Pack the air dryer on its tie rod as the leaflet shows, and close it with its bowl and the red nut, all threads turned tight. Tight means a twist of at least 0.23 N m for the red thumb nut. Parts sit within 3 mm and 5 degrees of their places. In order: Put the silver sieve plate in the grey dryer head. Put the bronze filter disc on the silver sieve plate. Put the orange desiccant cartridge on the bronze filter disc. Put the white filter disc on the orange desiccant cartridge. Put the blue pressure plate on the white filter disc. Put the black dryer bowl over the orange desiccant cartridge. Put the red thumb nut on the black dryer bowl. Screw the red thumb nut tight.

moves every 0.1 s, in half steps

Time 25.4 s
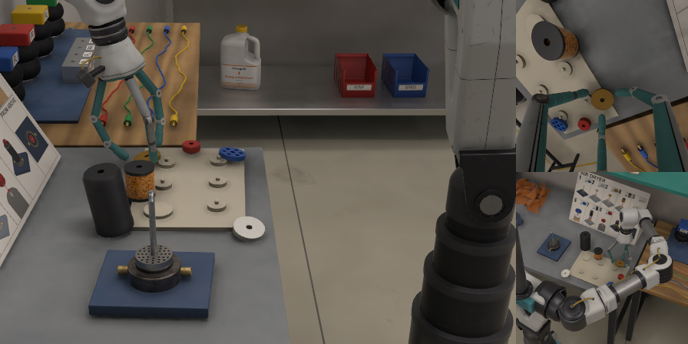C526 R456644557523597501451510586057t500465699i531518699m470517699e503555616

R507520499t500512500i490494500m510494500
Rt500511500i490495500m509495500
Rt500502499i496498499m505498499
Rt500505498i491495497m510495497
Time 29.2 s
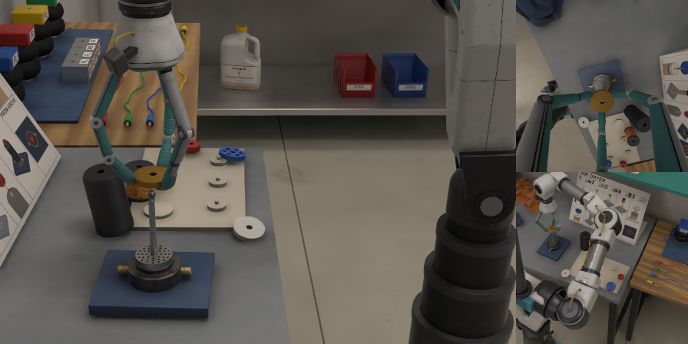C526 R471608466500600500431500572042t500473699i524514699m477513699e491534553

R498518486
R499518493
R502520496
R501534498
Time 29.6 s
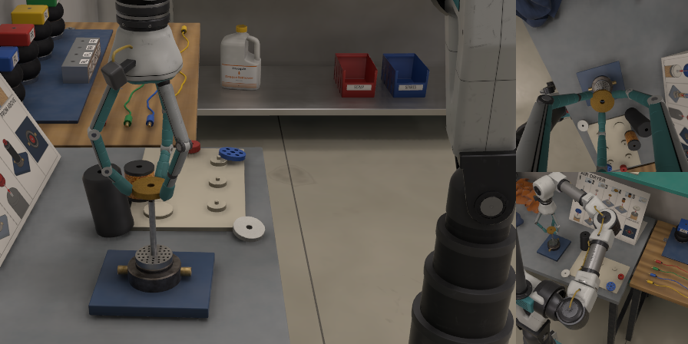C526 R471611465500600501431500572042t500473699i524514699m477513699e491535551

R503552499t500508498i488493497m512492496
R503574499
R503588499
R501592498e492544494
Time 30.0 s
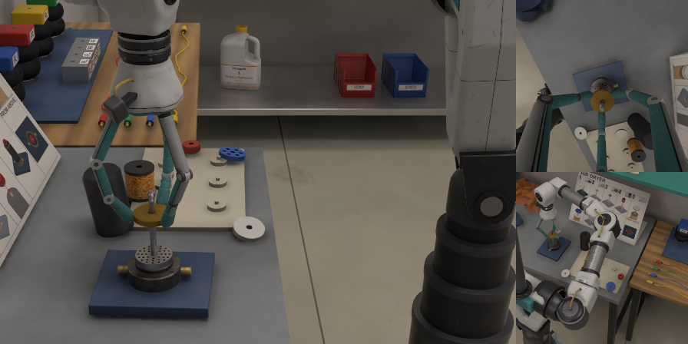C526 R471622465500600500431500572042t500473699i524513699m476513699e490540551

R504586497
R503570499
R503550499
R503530499
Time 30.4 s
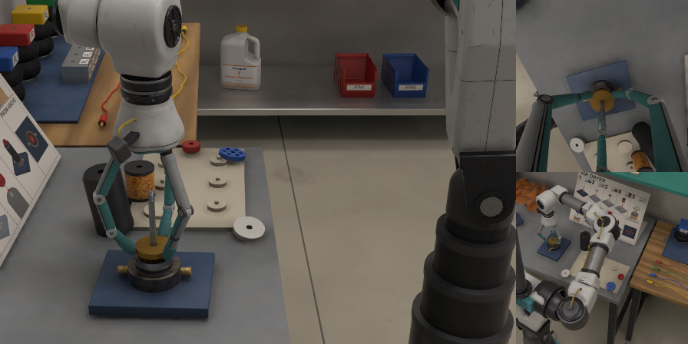C526 R471633465500600501431500572042t500473699i524514699m476513699e489546551

hold
hold
hold
R501498498t500506499i491495498m509495498
R501494498t500502499i497498499m503498499
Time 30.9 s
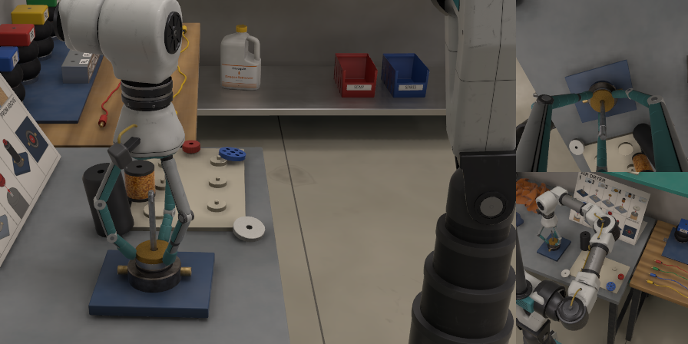C526 R471634465500600500431500572042t500473699i525514699m476513699e489547551

R502476501t500499500i501500500m499500500
R503458508t500499500i501501500m499501500
R504442540t500498500i501501500m499501500
R509440576t500498500i502501500m498501500
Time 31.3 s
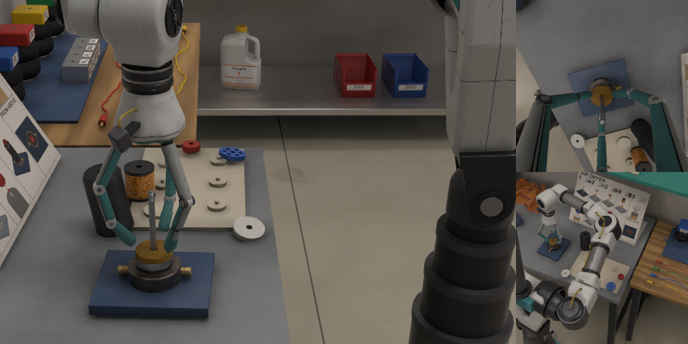C526 R471629467500600500431500572046t500470699i526515699m475514699e489544552

R510446613t500494500i505503500m494503500
R511456633t500494500m494504500
R510462644i504503500
R506466649t500498501
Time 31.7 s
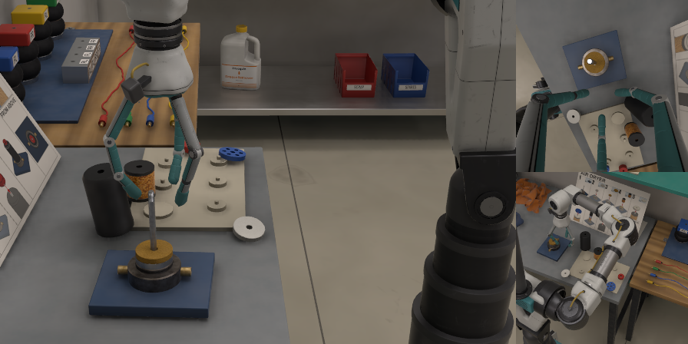C526 R472622487500600500431500572059t500464699i531518699m469518699e490539571

R492472648t500499501e529486638
R476476645e535486630
R456484639e534498614
R440492631i500500501e533508599
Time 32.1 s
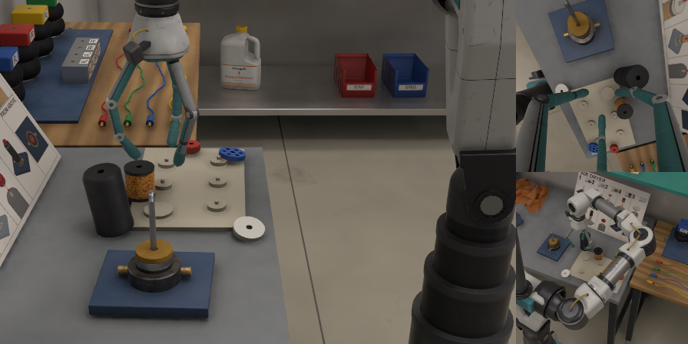C526 R468619509500600500431500572060t500463700i532518699m469518699e494537592

R432508618e529516584
R435526602502500501500e523522565
R453538570e512530542
R473542540e504528522
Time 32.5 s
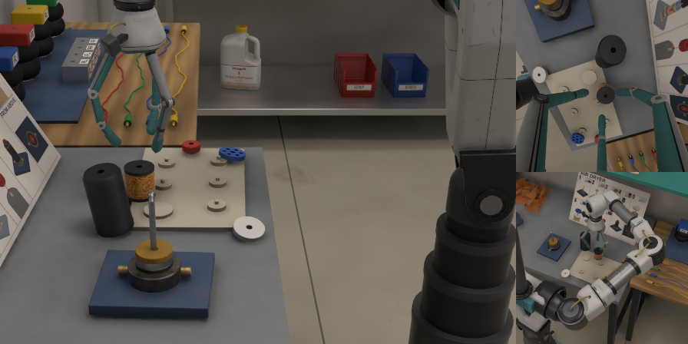C526 R459622524500600500431500572060t500463700i532518700m469518699e498539603

R487532516
hold
hold
hold
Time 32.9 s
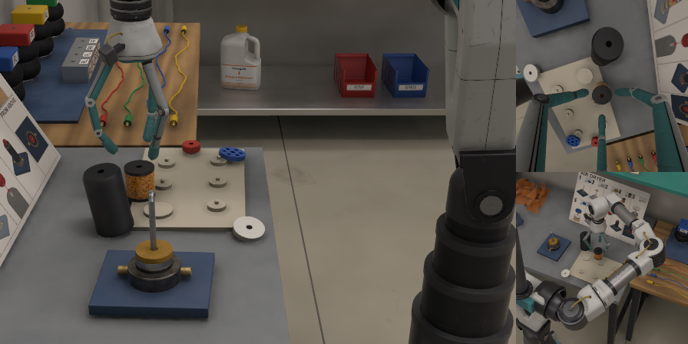C526 R458626526500600500431499572060t500463700i532518700m469518699e498542604

hold
R504514497
R504530497
R503546499
R501552498501500498500
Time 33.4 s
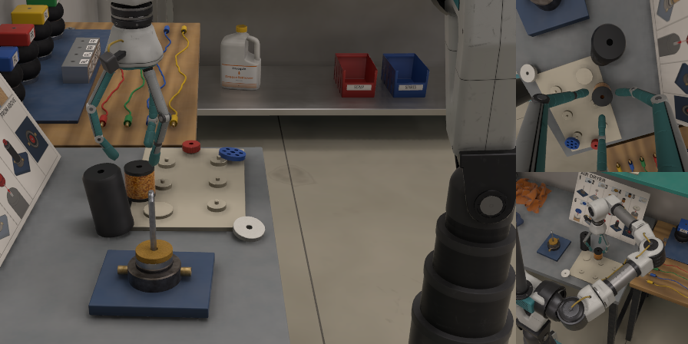C526 R458629526500600501431499572060t500463700i532518700m469518699e498544604

R501550498
R501542498t500503500i497498500m502499501
R501528498t500509500i492496500m507496501
R503516499t500512500i489494500m510494500
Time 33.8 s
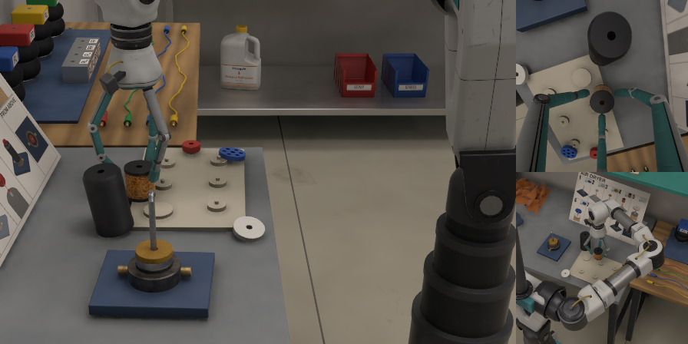C526 R458636526501600501431500572057t500465700i530517700m470518700e497548603

Rt500502499i497498499m503498499
R504502497t500507498i489494497m510494497
Rt500515495i480488493m520489493
Rt500521494i474485491m526486491
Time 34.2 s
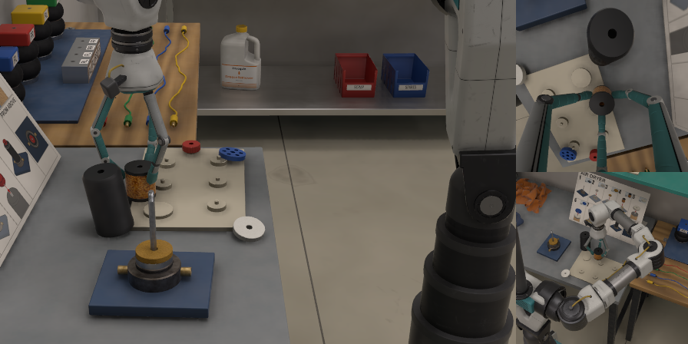C526 R458637526500600501431500572041t500473699i523514699m476513699e497548603

Rm525486491
R501498498t500518495
R501494498
R501476498
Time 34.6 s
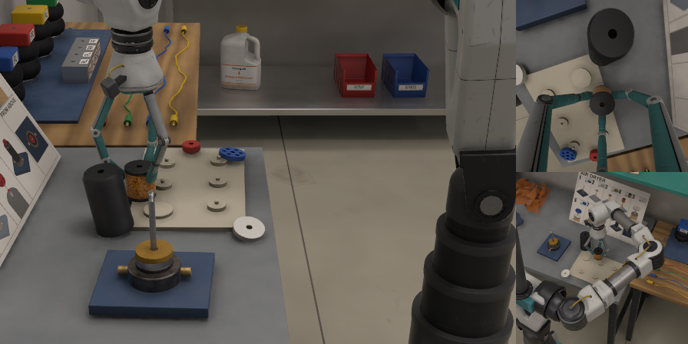C526 R458637526501600501431500572040t500474698i523514699m477514699e497548603

R502452496
R503414495
R505388487
R512382459e501440476
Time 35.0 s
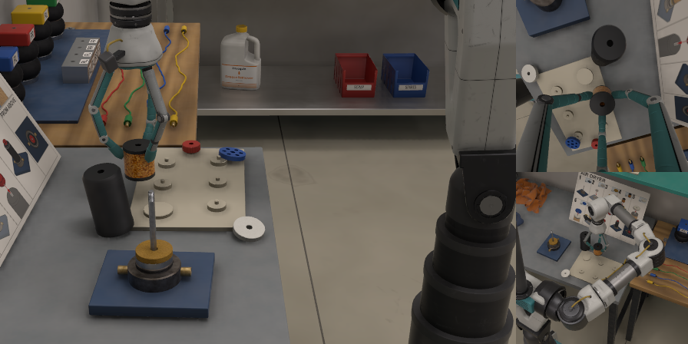C526 R458626525500600501431500572040t500474698i523514699m477514699e498544603

R522390426
R532410393
R537428373500500500500
R540440363
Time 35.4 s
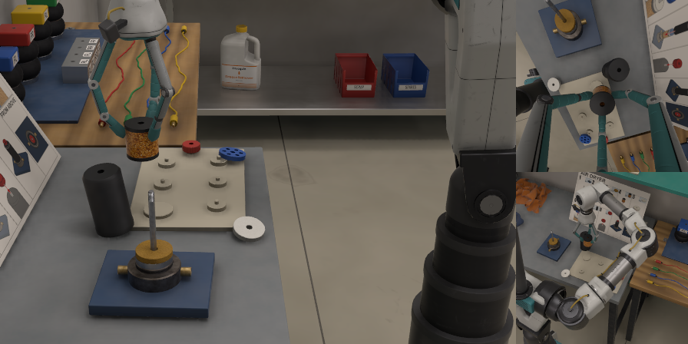C526 R462612510500600501431500572040t500474698i523514699m477514699e495535594

R540444359
R540446359
R540446359e490468383
R540450363
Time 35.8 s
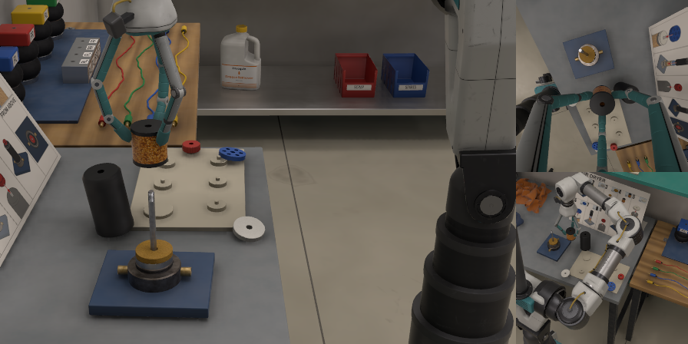C526 R468604489500600501431500572040t500474698i523514699m477514699e492531576

R538452371i474486490m524485491
R534460394
R524468421
R515480452
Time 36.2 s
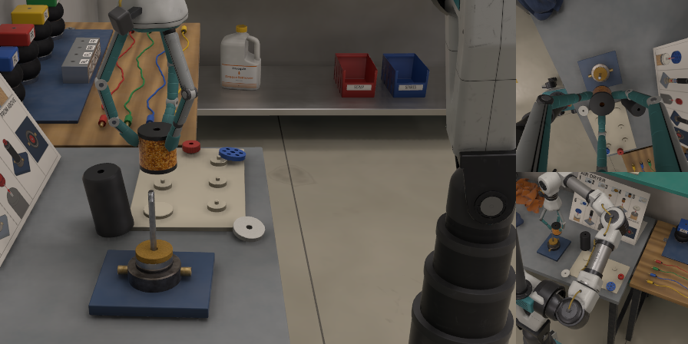C526 R472598473500600501431500572040t500474698i523514699m476513699e493527561

hold
hold
hold
R504498497499500502500
hold
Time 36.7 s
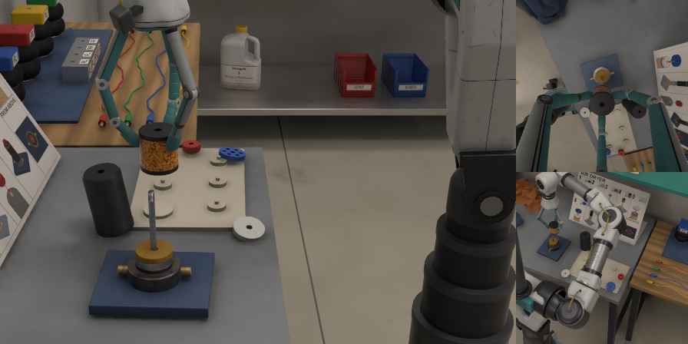C526 R473598471500600500431500572040t500474698i523514699m476513699e493526558

hold
hold
R497502483
R492508467
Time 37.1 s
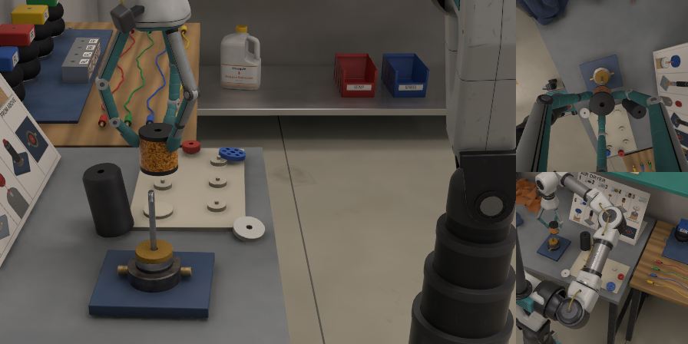C526 R473598471500600500431500572040t500474698i523514699m476513699e493526558

R490512457
R489516459
R493516470
R496518482
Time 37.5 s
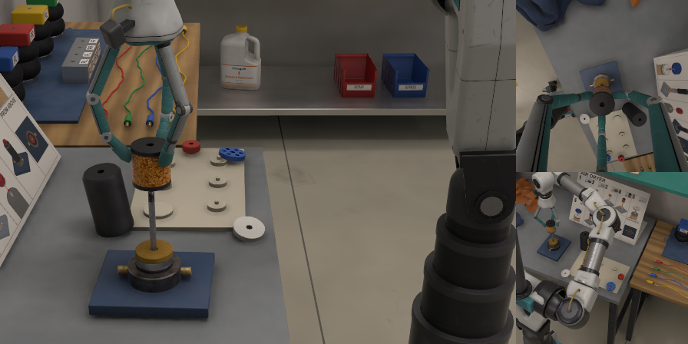C526 R471600465500600500431500572040t500474698i523514699m476513699e493528552

R500518491
R502520496
R504530497
R503544499
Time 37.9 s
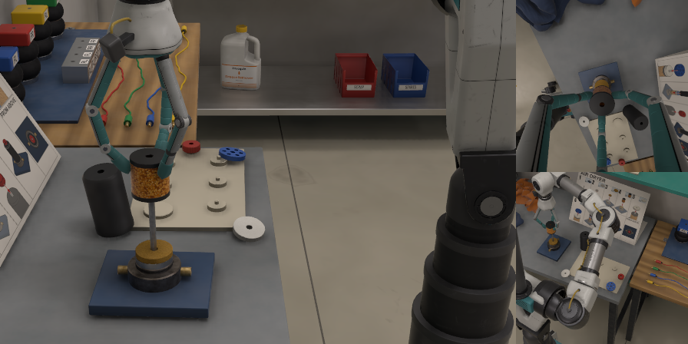C526 R471604464500600500431500572040t500474698i523514699m476513699e492530551

R503564499
R501578498
R501584498i476486491m525487491
R503582499
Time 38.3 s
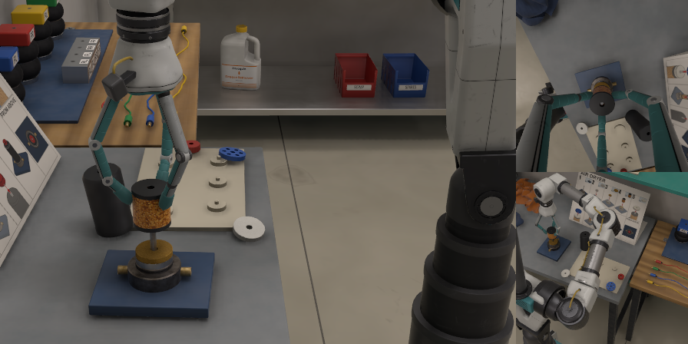C526 R471616465500600500431500572040t500474698i523514699m477514699e491536551

R503568499
R503550499
hold
R503514499
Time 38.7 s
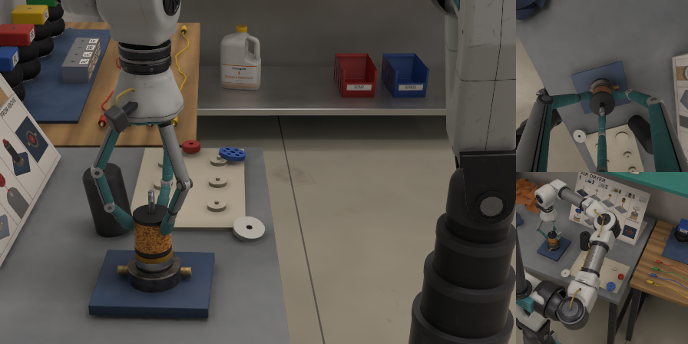C526 R471624465500600500431500572040t500474698i523514699m477514699e490540551

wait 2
R501500498
hold
Rt500513497i481489494m518489494
Rt500505499i493496498m506496498
R501494498t500499500i501500500m499500500
R501478498502498501500t500499500i501501500m499501500
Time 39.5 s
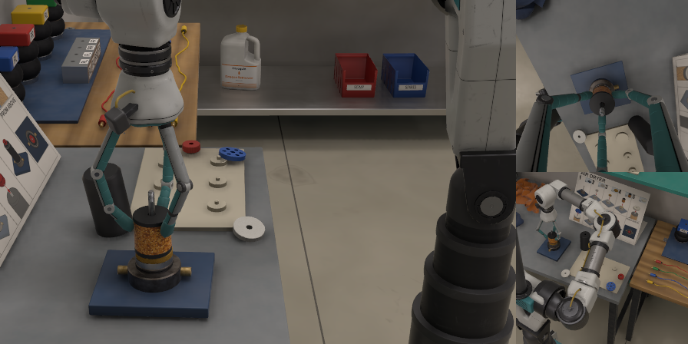C526 R471624465500600500431500572043t500473698i524514699m476514698e490541551

R501454498502494501500t500498500i501501500m499501500
R504418497506484501500t500498500i501501500m499501500
R505390498508474502500t500494500i505503500m495503500e516438481
R512386504513464502500t500493500i506503500m494503500
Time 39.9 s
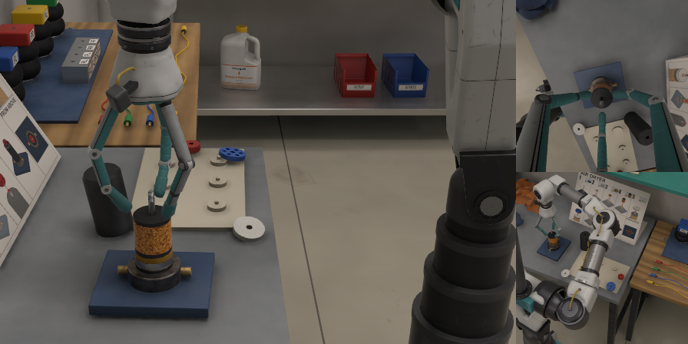C526 R471615465499600502426498568049t500469698i526516699m473516699e491536550

R522400514514458503500t500497501i503502501m497501501
R540448531514454503500t500498501i502501501m498501501
R556498549514454503500
R569546564514454503500
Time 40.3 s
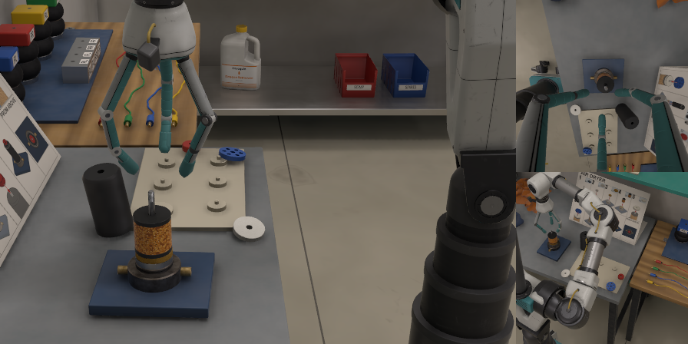C526 R475604469496600509413492549058t500464699i531518700m469518700e493528550

R576574572515456501500
R580590576515458501500
R582596577515458501500
R582598577514458503500
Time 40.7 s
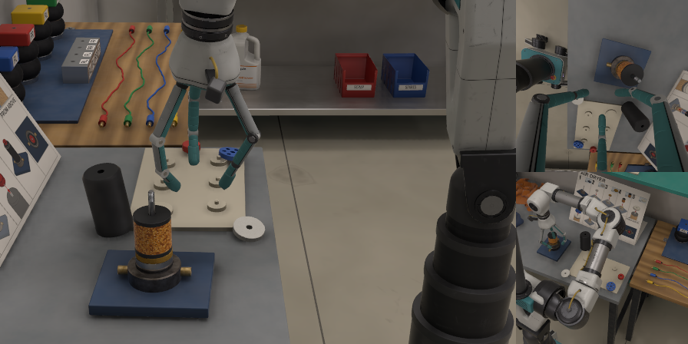C526 R486616481492599515404488527059t500464699i531518700m469518700e492530558

R582598577514458503500
R579594574513460502500
R573588568513464502500e493524519
R561572556511470501500e495518511
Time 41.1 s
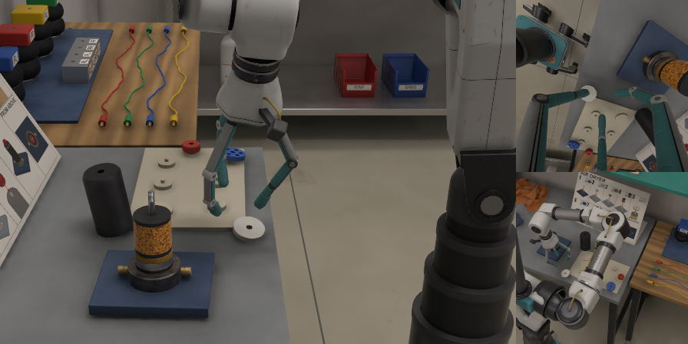C526 R497631492487597519401486505059t500464699i531518700m469518700e490534562

R546554541509478500500
R529530523
hold
R507504504
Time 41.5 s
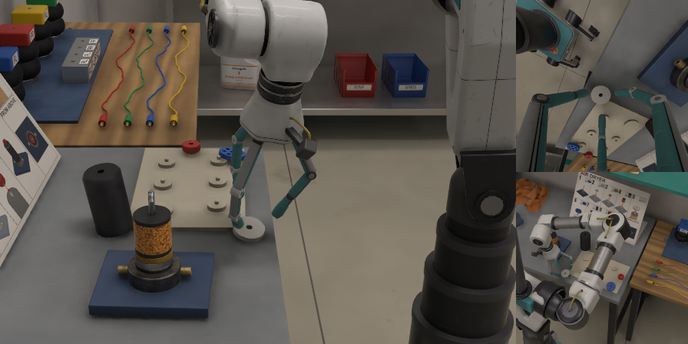C526 R503637498485597521401485495059t500464699i531518700m469518700e490536562

hold
R503500499
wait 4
R501500498
hold
R501500498500498500500
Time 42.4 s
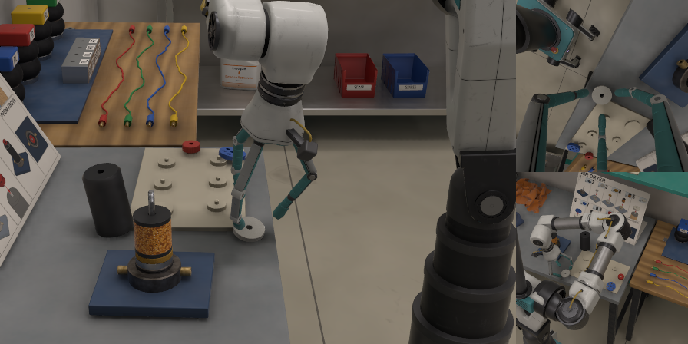C526 R503638498485596521401486495059t500464699i531518700m469518700e490536562

hold
hold
hold
R499518502500496500500
R496536507501490498500
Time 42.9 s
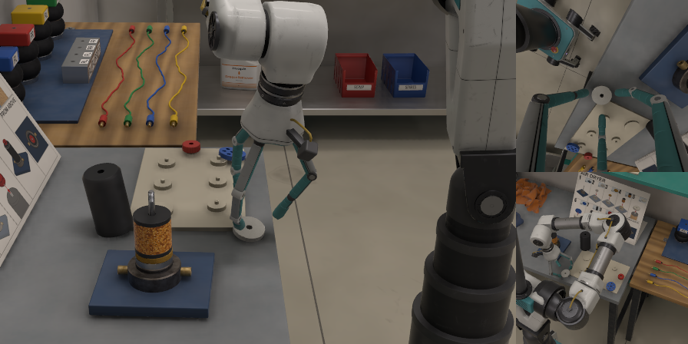C526 R503638498485597521401486494059t500464699i531518700m469518700e490536562

R495548509501488498500
R495546509501490498500t500503500i497498500m503498500
R495534506t500508500i492495500m507496500
R498520504t500512500i490494500m510494500
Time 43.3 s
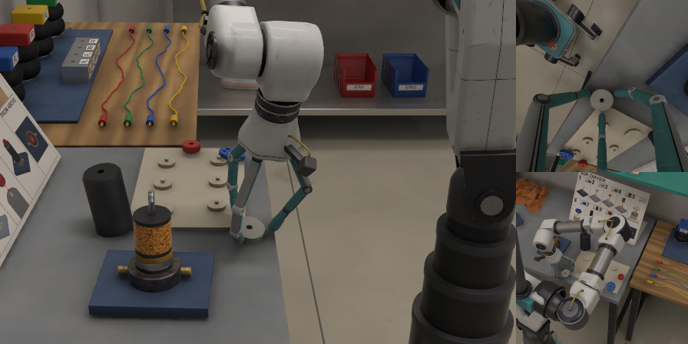C526 R502645500485597521401487489055t500466699i529517700m471517700e489540563

R500510500500498500500t500502500i496498499m504498499
Rt500505498i492495497m508495497
Rt500510497i487492496m513492496
Ri486492496m514492496
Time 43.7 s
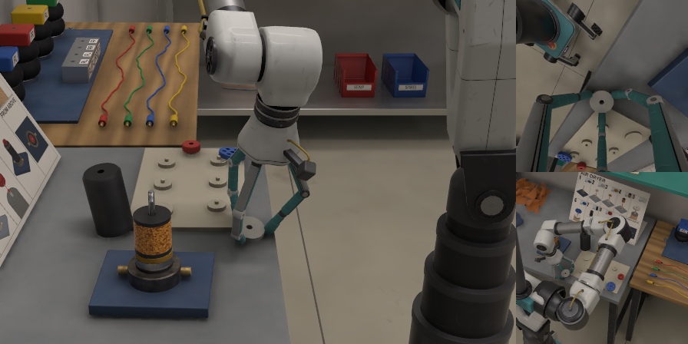C526 R502647500485597521402487488041t500473699i523513699m476514699e489541563

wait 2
R502480496
R499458493500502500500
R488436483498512499500
R478426473494522499500
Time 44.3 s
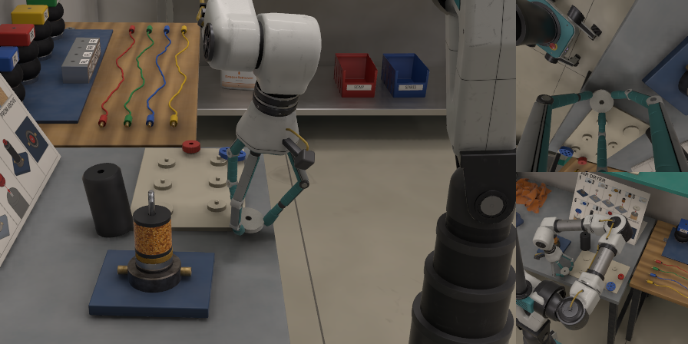C526 R501641499485597520401487491041t500473699i523513699m476514699e489539564

R463426461490534497500
R454428454487542498500
R447432449486548497500
R444434447486550497500
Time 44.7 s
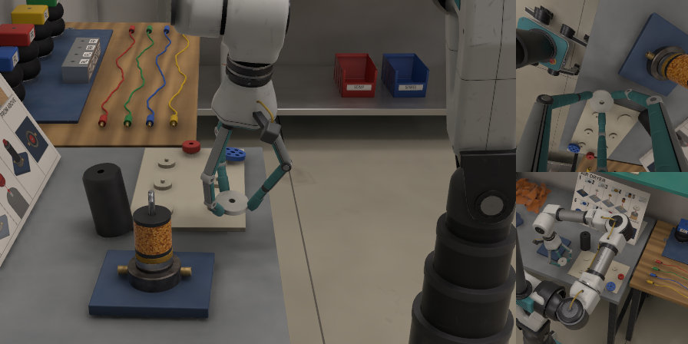C526 R494630492491598517402488513041t500473699i523513699m476514699e490536565

R444434447486550497500
R444434447486550497500
R444434447485548499500
R444434447485548499500e504482484
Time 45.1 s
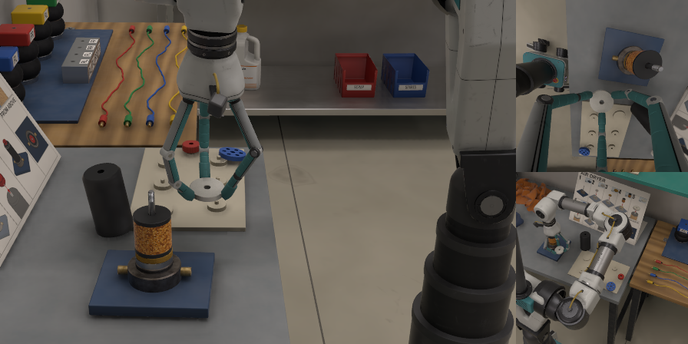C526 R486621484496599511408492539041t500473699i523513699m476514699e491534564

R444436447485550499500
R446436448486550497500
R447438451486548497500
R452442453487542498500
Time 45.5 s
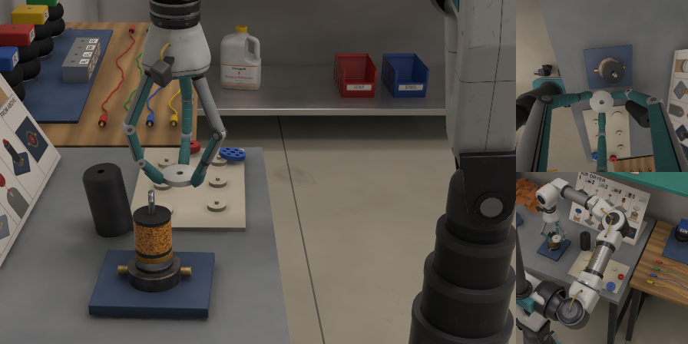C526 R477612476500600504421497561041t500473699i523513699m476514699e491532561

R463454463489534499500
R474466471493526501500
R484480483
hold
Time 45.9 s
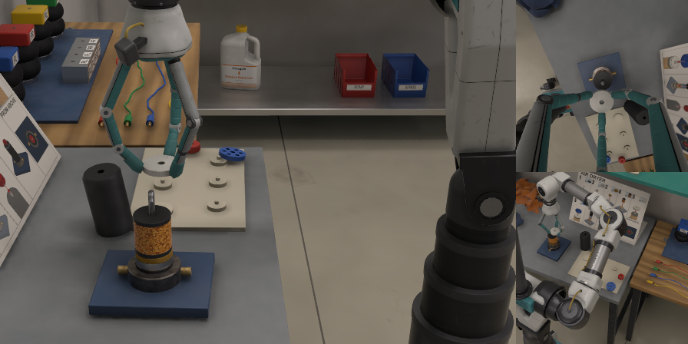C526 R473606472500600500430500571041t500473699i523513699m476514699e492530559

Ri488492497
hold
hold
R498502481
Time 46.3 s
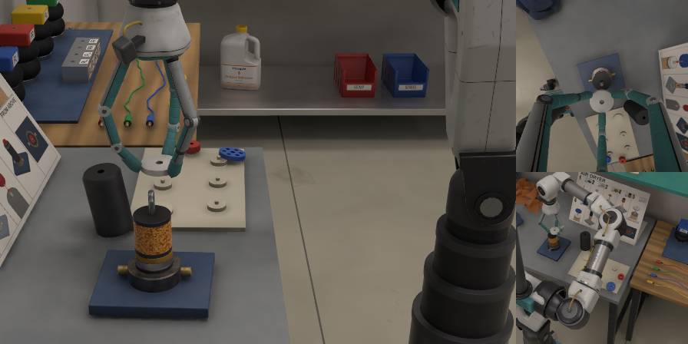C526 R473606471500600500431500572041t500473699i523513699m476514699e492530558

R492508467
R490514457
R489518459
R495518470499500502500
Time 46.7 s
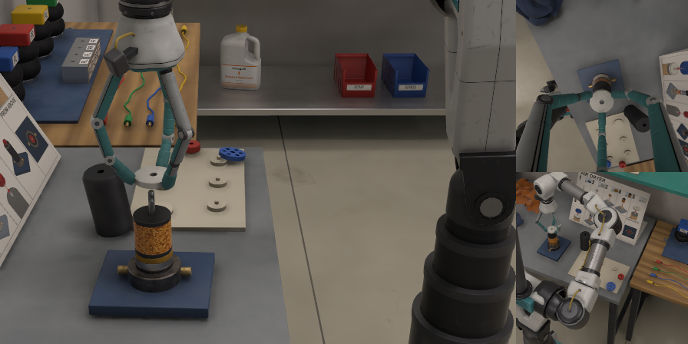C526 R471608466500600500430500572041t500473699i523513699m476514699e492532553

R497518483
R500518491
R502520496
R501532498
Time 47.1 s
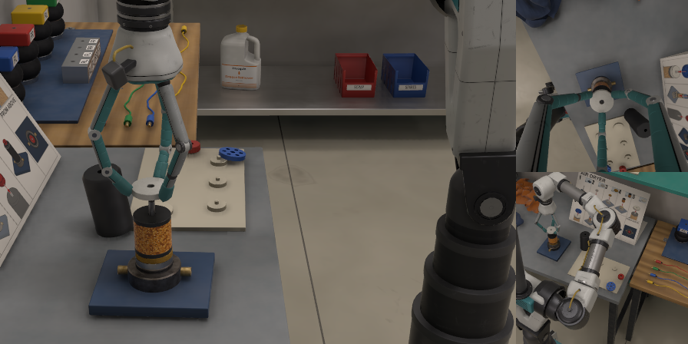C526 R471611465499600500430499572041t500473699i523513699m476514699e491533551

R503544499
R503548499
R503542499
R501526498
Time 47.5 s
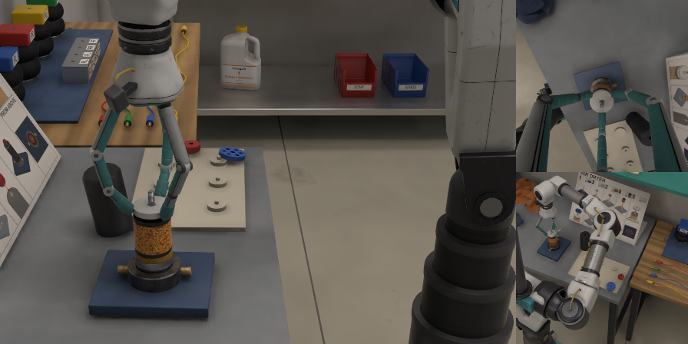C526 R471618465499600500430499572041t500473699i523513699m476514699e490537551

hold
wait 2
Rt500507498i490495497m509494497
R503496499t500502499i497498499m503498499
R504478502t500499500i501500500m499500500
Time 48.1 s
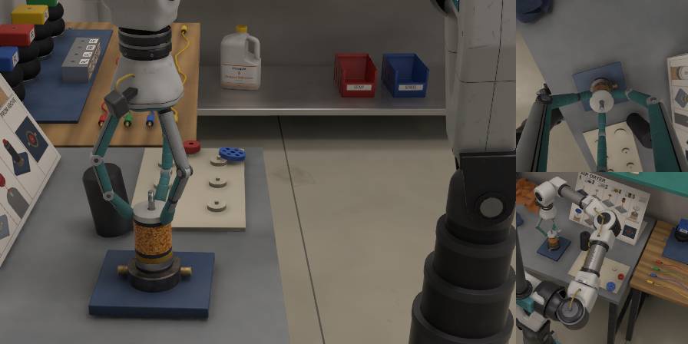C526 R471619465499600500430499572043t500472698i524513699m476514699e490538551

R504462509500502500500t500499500i501501500m499501500
R511462539499512502500t500498500i501501500m499501500
R521476573496522503500t500498500i502501500m498501500
R530498609495530502500t500495500i506503500m495503500e503480623
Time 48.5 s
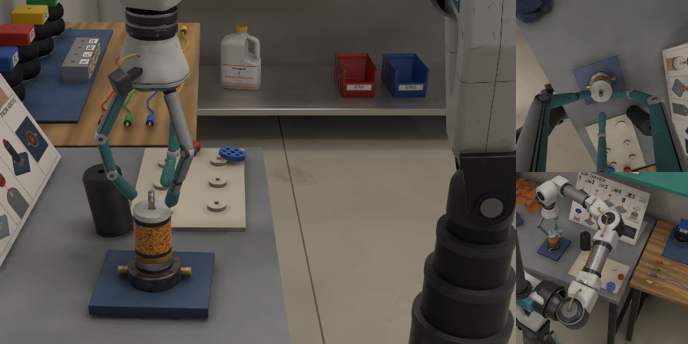C526 R472615471498600499435499576048t500469699i526515699m474515699e491535557

R533514629494536504500i504503500m496502500
R538526638493538501500t500496501i504503500m496502501
R541532641493540501500
R541534641493540501500
